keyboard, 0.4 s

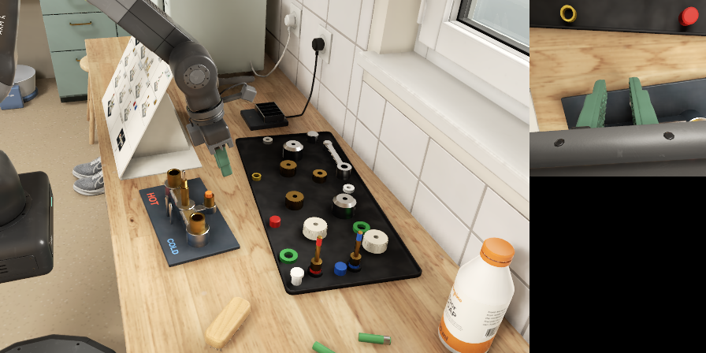R -62 572 876, 23 97 9, 35 0 -94, 24. Base. Camera 670, 2 56 83, 100 -4 0

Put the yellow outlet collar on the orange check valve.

> d53 f15 w71 k4 e6 j13 z7
